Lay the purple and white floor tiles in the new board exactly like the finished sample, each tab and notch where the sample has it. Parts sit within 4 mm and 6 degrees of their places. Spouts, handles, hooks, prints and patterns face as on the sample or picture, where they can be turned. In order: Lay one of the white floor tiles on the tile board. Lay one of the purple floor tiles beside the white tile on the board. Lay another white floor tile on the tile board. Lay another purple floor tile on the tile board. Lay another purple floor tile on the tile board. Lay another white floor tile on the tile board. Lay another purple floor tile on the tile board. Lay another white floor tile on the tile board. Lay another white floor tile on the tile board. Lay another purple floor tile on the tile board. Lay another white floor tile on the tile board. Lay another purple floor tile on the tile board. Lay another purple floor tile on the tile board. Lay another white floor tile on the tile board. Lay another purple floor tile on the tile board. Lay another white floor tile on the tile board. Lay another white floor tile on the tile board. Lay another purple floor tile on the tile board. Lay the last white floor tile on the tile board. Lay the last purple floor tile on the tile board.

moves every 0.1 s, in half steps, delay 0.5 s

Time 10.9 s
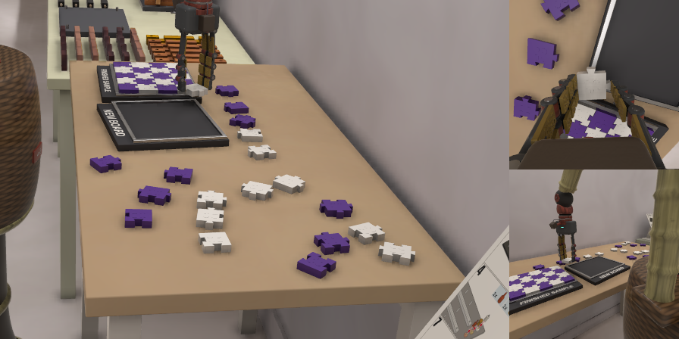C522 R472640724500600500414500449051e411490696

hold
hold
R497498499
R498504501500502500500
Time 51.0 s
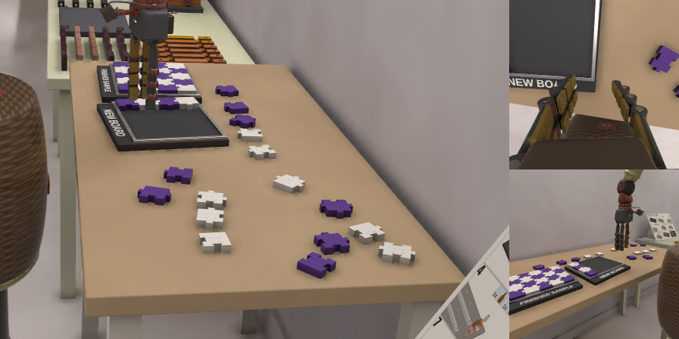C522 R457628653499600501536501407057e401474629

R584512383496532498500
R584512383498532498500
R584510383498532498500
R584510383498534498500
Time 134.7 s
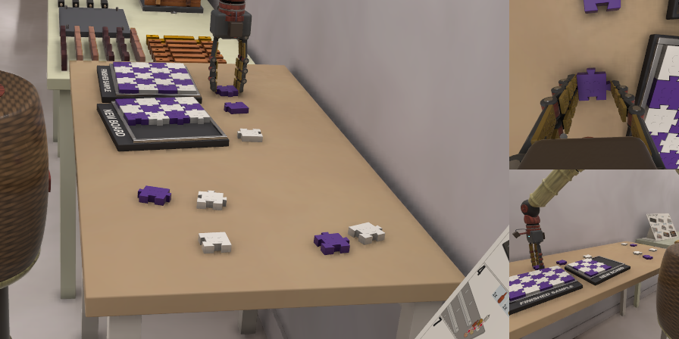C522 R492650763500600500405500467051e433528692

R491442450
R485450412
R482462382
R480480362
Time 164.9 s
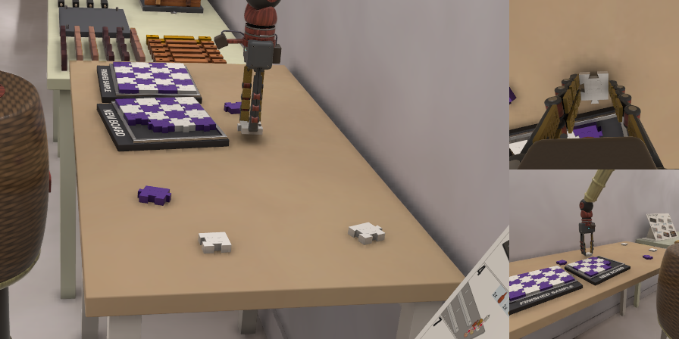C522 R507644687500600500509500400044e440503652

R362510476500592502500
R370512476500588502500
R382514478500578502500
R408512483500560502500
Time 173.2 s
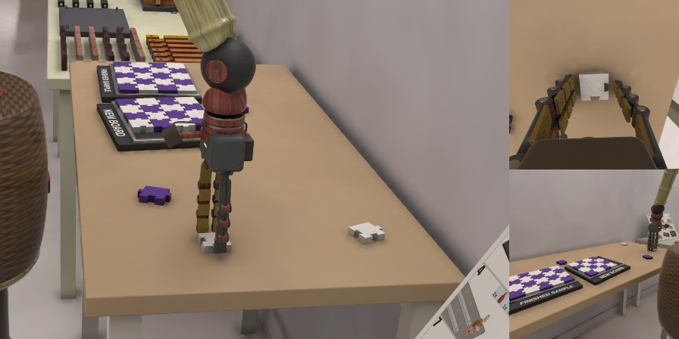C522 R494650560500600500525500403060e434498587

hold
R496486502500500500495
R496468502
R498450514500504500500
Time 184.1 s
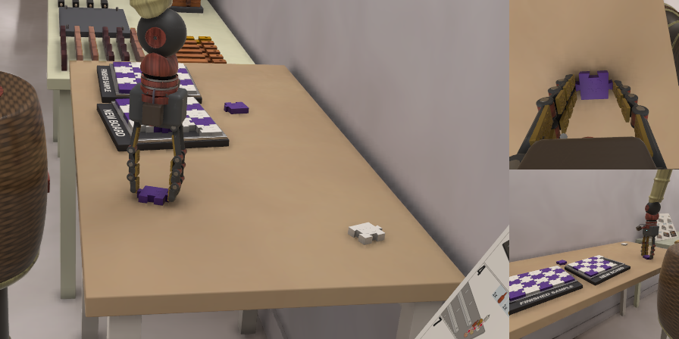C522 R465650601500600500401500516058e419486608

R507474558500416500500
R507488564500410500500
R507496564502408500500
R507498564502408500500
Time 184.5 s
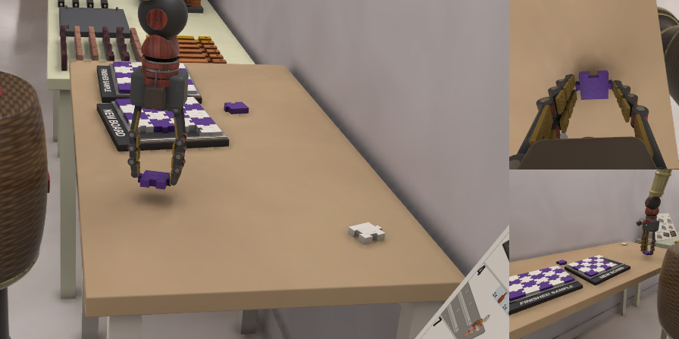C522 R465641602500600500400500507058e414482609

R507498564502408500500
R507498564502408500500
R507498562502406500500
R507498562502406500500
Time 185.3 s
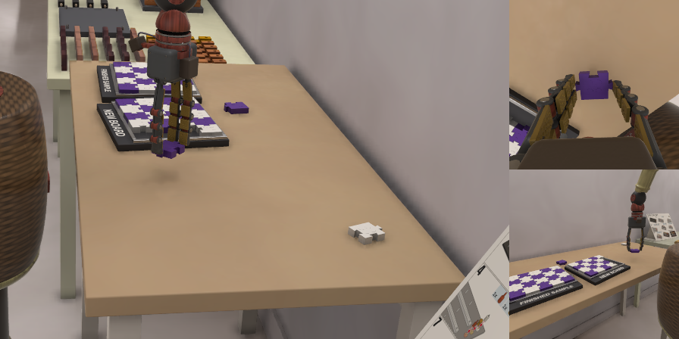C522 R469637629500600499466500406058e412480622

R507496562502408502500
R507498560502408502500
R509498562502408500500
R507500562502408500500
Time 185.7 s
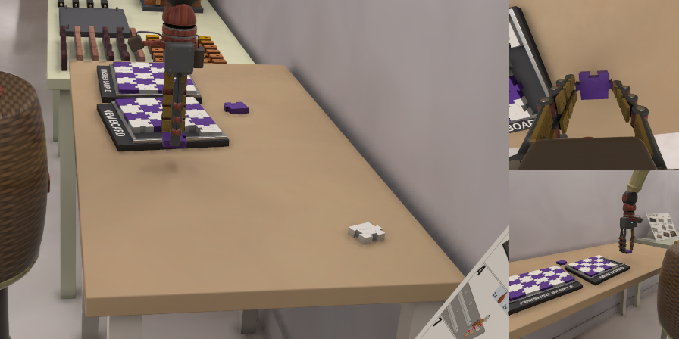C522 R470637642500600499529499404058e413481628

R507504562502408500500
R507510560502408500500
R507514558502412500500
R505514552502420500500
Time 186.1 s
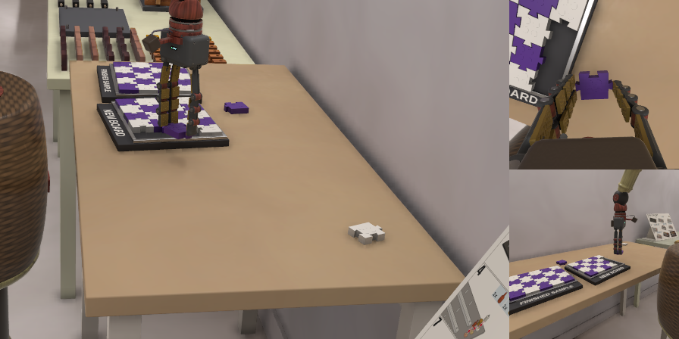C522 R472637653500600499575500434058e415482632

R503510540502438500500
R502506524502460500500
R500502510502480498500
hold
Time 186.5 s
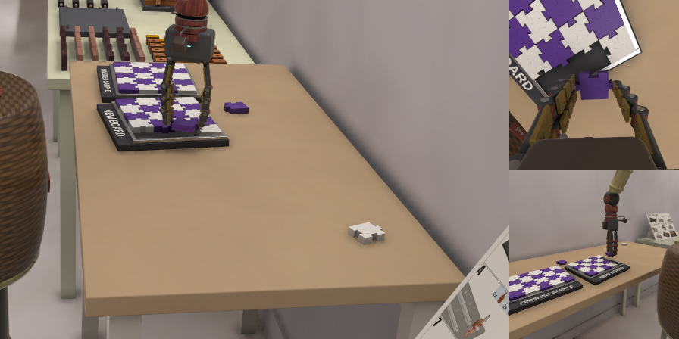C522 R474639668500600499600500500058e418485640

R498498498500498500500
hold
hold
hold
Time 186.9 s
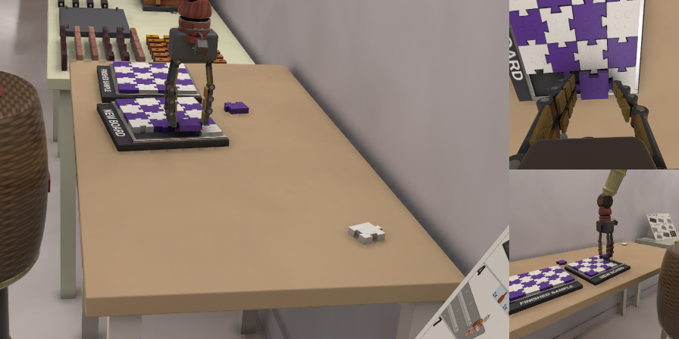C522 R475642674500600500595500531058e420488644

R498496498
R498494496
R498494496
hold
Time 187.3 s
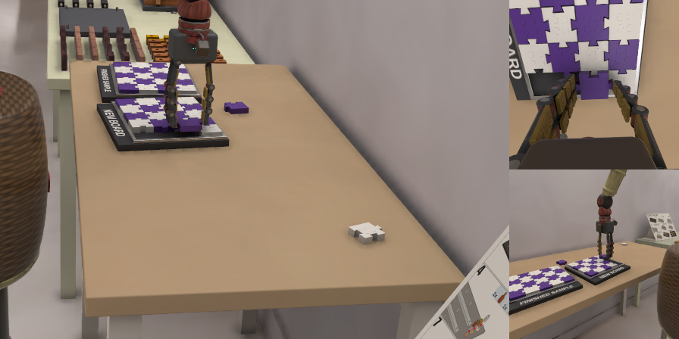C522 R475642674500600500595500532058e420488644

hold
hold
R500498498
R500500496
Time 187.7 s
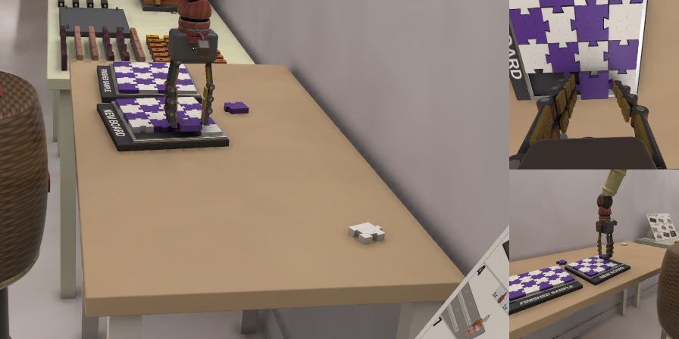C522 R475641674500600500595500532058e420488644

R500502496
R500506496
R500508498
R498508498
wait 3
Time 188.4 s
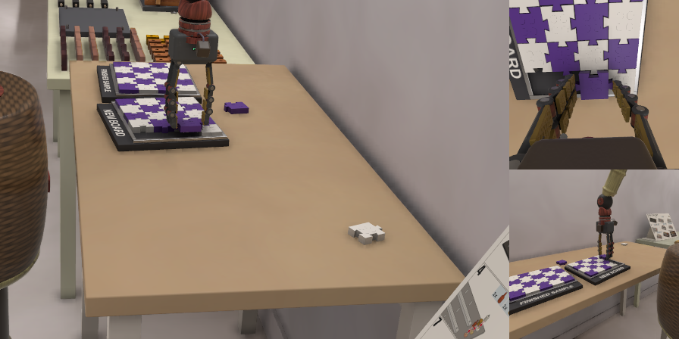C522 R475642674500600500595500532058e421488644

R500496498500500500510
hold
hold
hold
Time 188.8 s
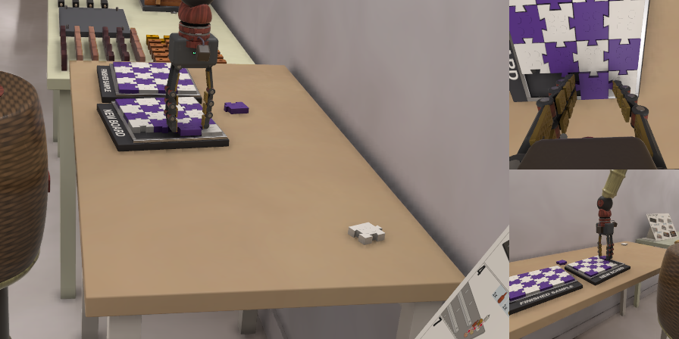C522 R475644674500600500595500532058e422489645

hold
hold
R498498496
hold
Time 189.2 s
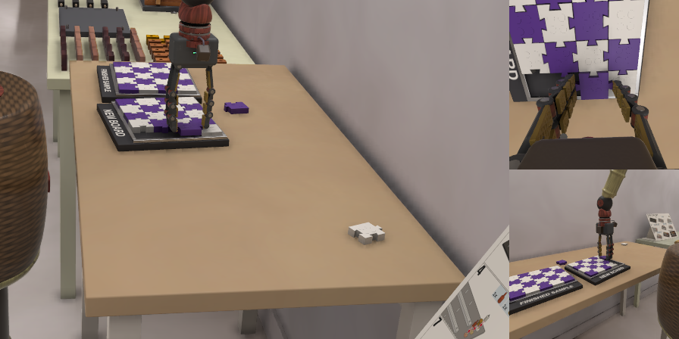C522 R475644674500600499595500532058e422489645

R498496496
R500486496
R504478492
R520472474502498500500
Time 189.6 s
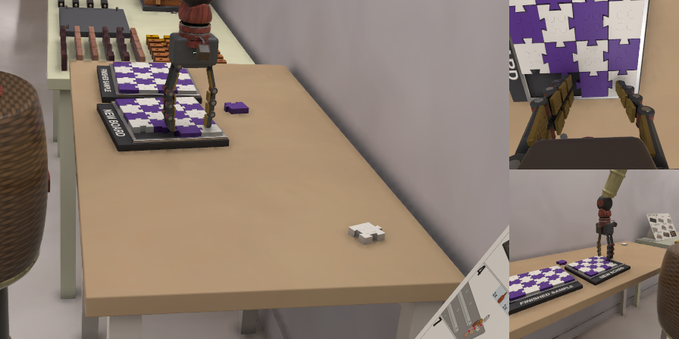C522 R475644674500600499595500532068e422489645

R539472451502496500500
R563474425500494500500
R579480409500494500500
R587488401500494500500
R587494399498494498500
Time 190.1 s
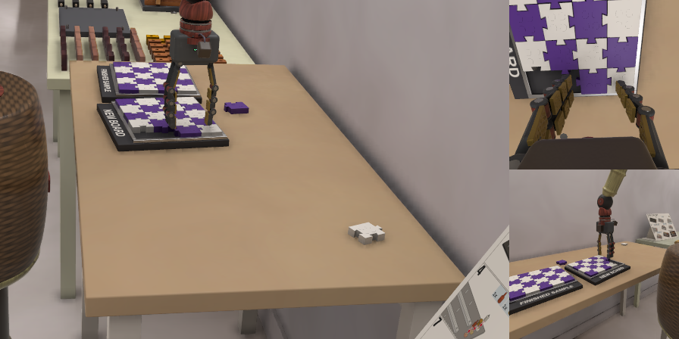C522 R476641672500600500595500533068e421488643

R585496399498492498500
R585496399498492498500
R585498399498492500500
R589498399498494498500
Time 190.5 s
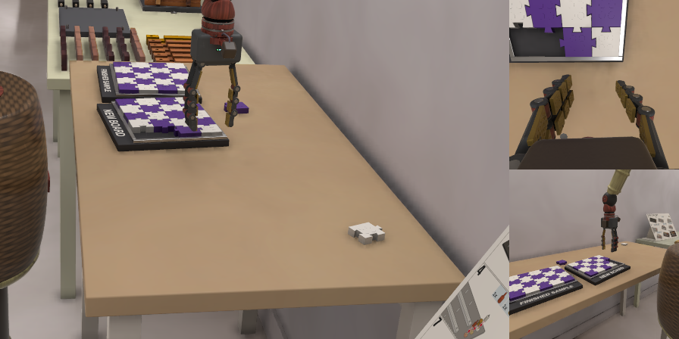C522 R491637655499600501593500536068e427488634

R587498399498494498500
R587498399498494498500
R587496399498492498500
R587498401500492498500
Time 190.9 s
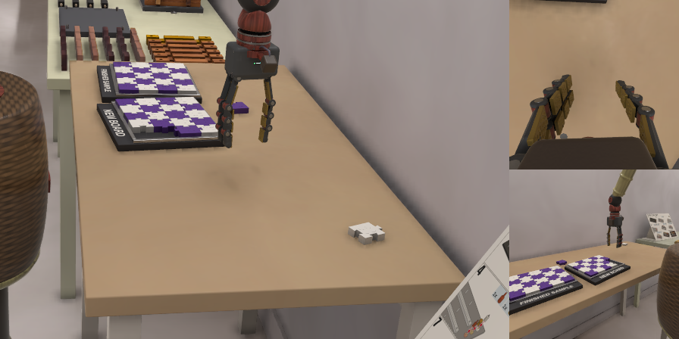C522 R508637636499600501591500541068e436492625

R587504401500492498500
R585510401498494498500
R585520401498494498500
R585524405498494498500
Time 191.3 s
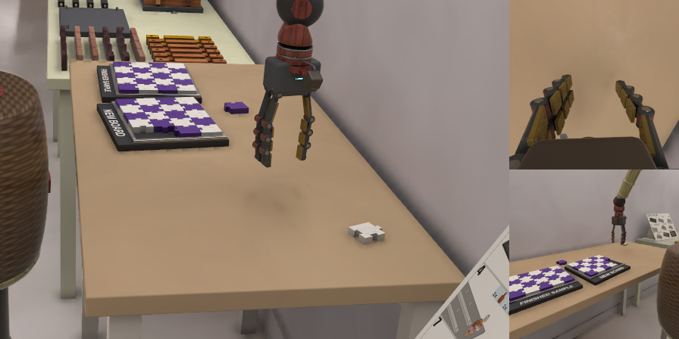C522 R526637615499600500589501546068e446500616

R577530413498494498500
R565528427498494498500
R545522449
R526514470
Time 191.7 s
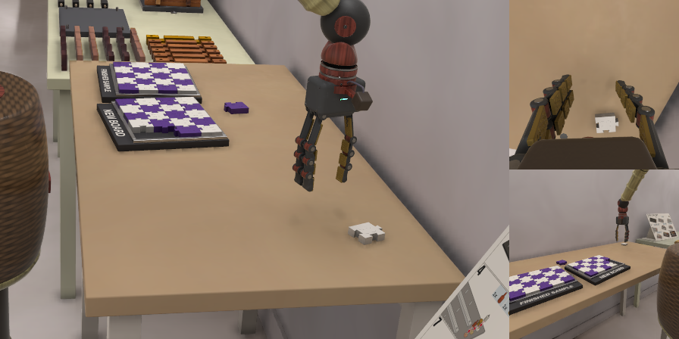C522 R544639595499600501587500550068e457511605

R510504490
hold
hold
hold
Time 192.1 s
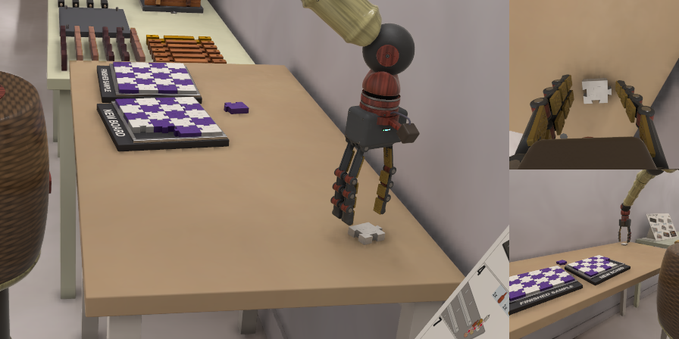C522 R557645581499600501585501553068e465523599

hold
hold
hold
R496496504500498500500
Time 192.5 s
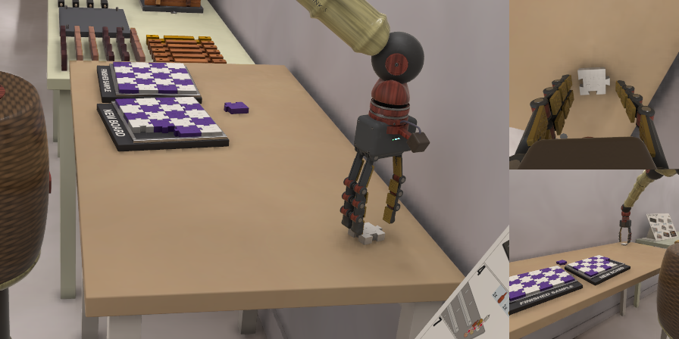C522 R559646578500600500585500553068e467528597

hold
hold
hold
R496504504
R496510506
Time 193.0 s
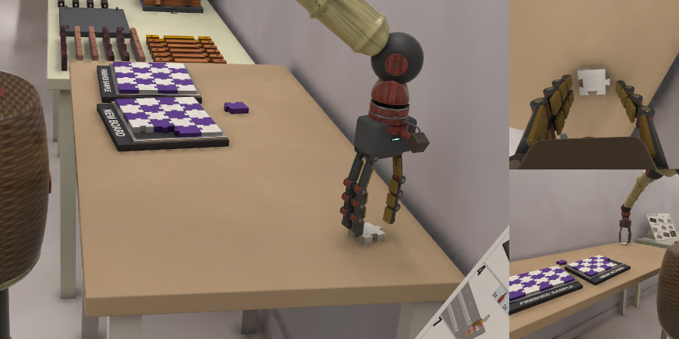C522 R559647578500600500585500553068e467528597

R496514506
R498508502
R496502500
hold
hold
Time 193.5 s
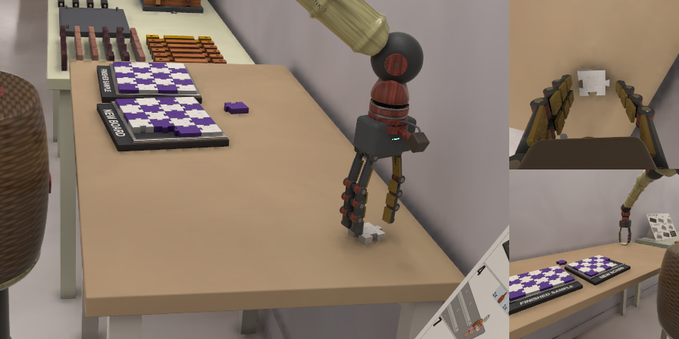C522 R559647579500600500584500554068e467528597

hold
hold
R498496502500500500479
R498496502
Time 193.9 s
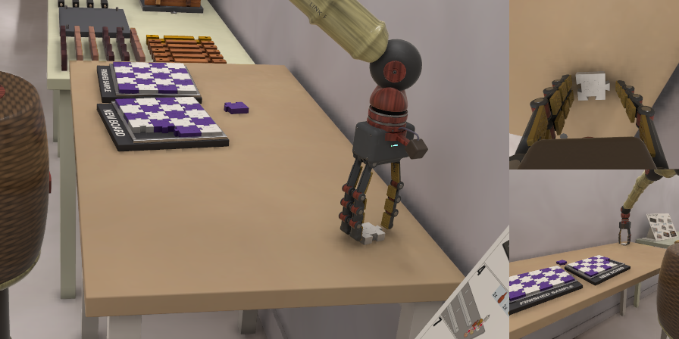C522 R559650579500600500584500554068e468530597

hold
hold
hold
hold
hold
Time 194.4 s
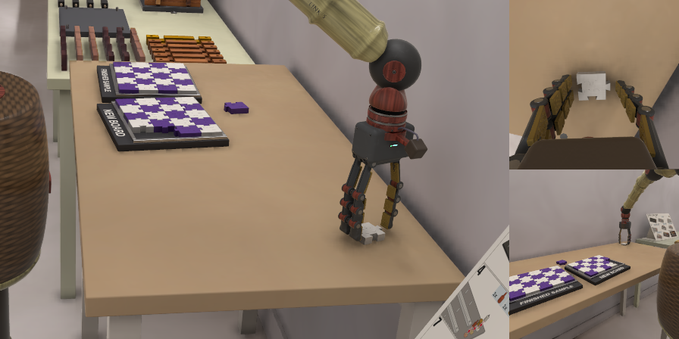C522 R559650579500600500584500554068e468530597

hold
R496486502500500498495
R496470502
R490450508500508500500
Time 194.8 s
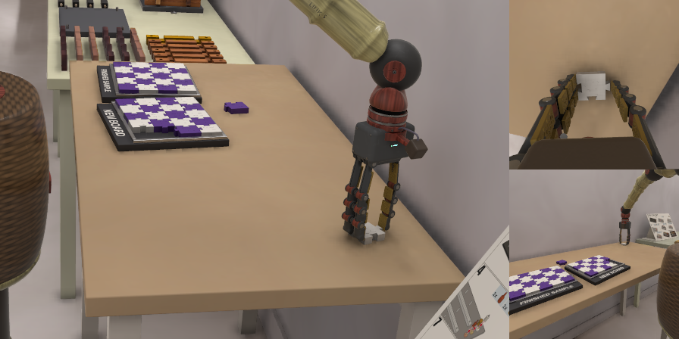C522 R559650579500600500584500554052e468530597

R476442522500522500500
R453444543500544500500
R429456565500568500500
R413470581500584502500
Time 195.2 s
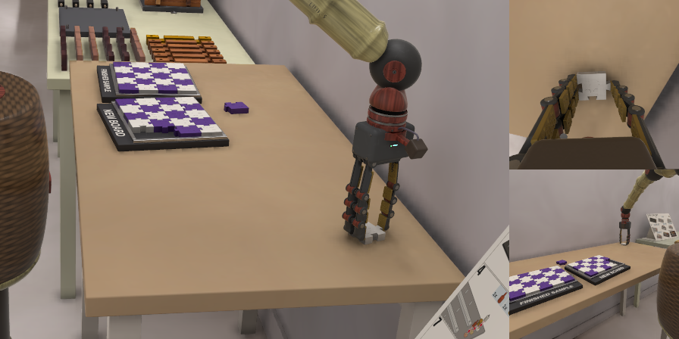C522 R559649579500600500584500554051e467528597

R407484587500592502500
R405494589500594502500
R407498589500594502500
R405498589502594502500
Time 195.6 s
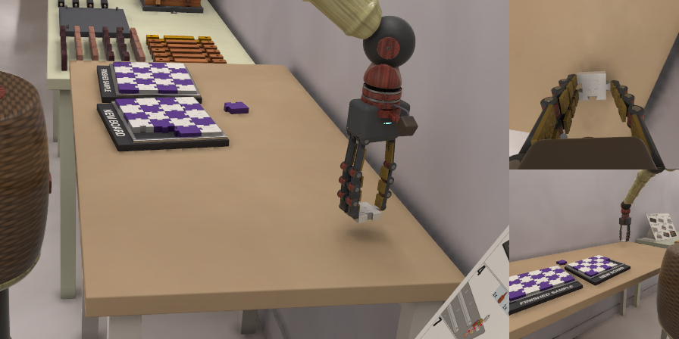C522 R555640583501600500591499541051e463519599

R405496589502594500500
R405496589502596500500
R405496589502596502500
R405498589502594502500
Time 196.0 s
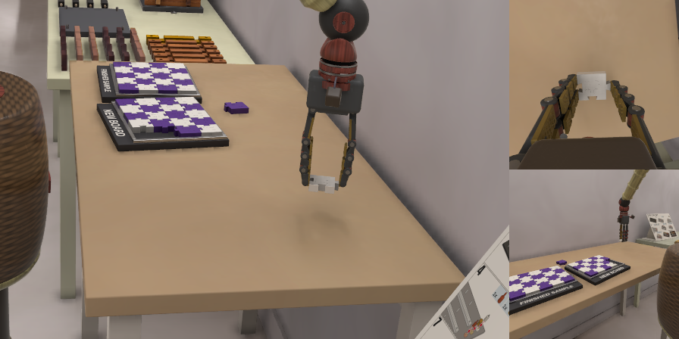C522 R537636600501600499598499481051e452505608

R405496589500594502500
R405496589500594502500
R407496587502596500500
R405500587502596500500
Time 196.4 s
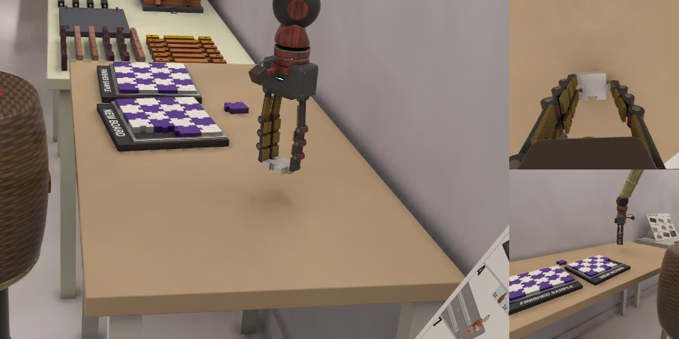C522 R517637620501600500560499420051e438494619

R407502587502596500500
R407506587502594502500
R407508587502594502500
R413512583502590500500
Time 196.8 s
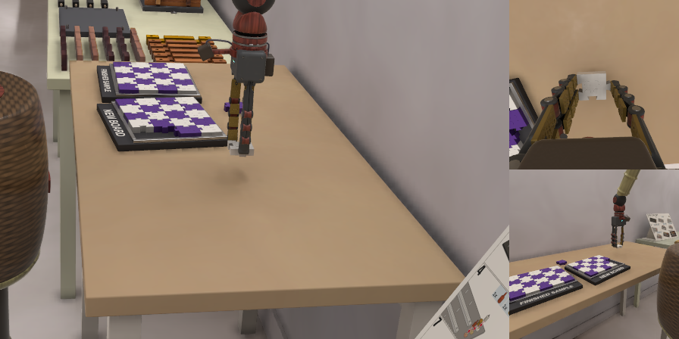C522 R498636637500600499499499400051e428488627

R421512573502580500500
R439512557504562500500
R460508535504542502500
R480504518502524502500
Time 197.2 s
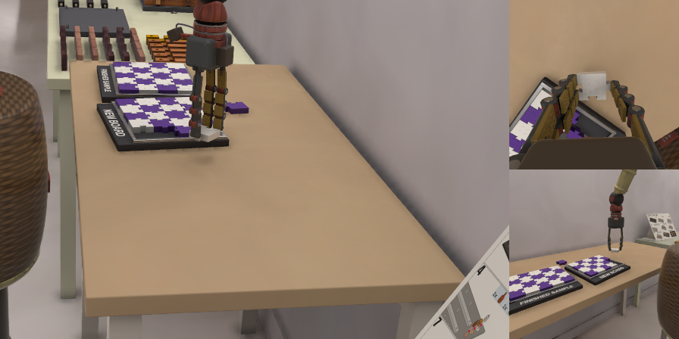C522 R479638655501600499438499422051e418485635

hold
hold
hold
R498496498
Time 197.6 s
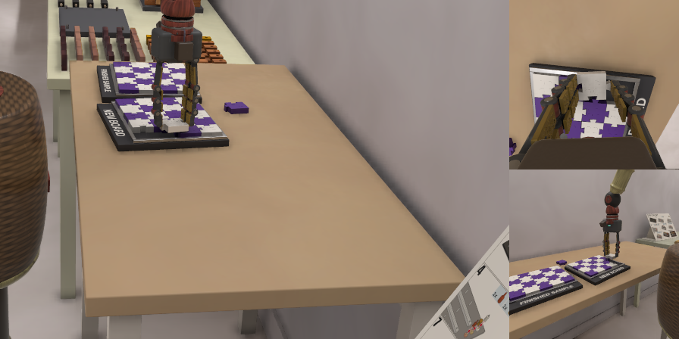C522 R465641669501600499408500461051e413484641

hold
hold
hold
R500498496
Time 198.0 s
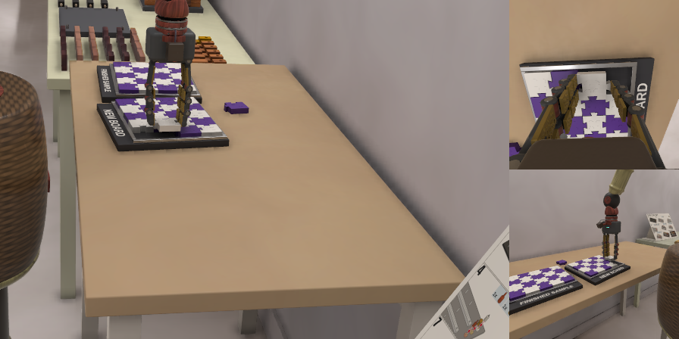C522 R463641670500600500405499468051e414484642

hold
hold
R498496496
hold
hold
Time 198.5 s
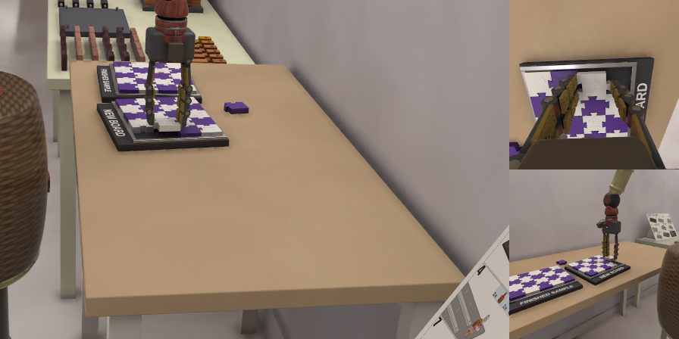C522 R463641670500600500405500468051e414484642

R498500498
R498502496
R498504496
R498506496
R498508498
R498508498
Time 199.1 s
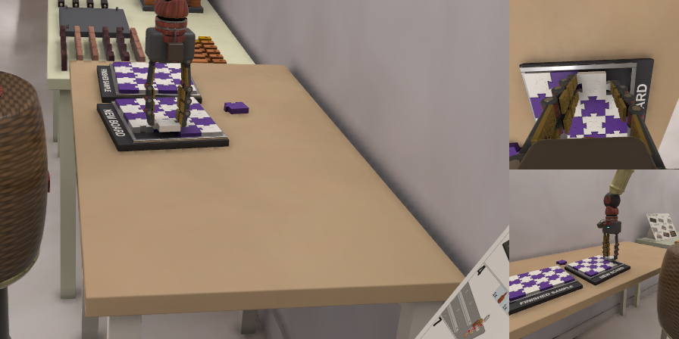C522 R463641670500600500405500468051e414484642

hold
hold
hold
R498496498502500498510
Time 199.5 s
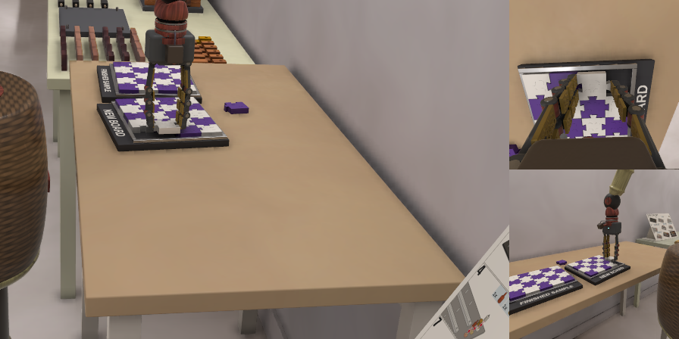C522 R463643670500600500405500468051e415485642

R500498498
R500498498500500500500
hold
hold
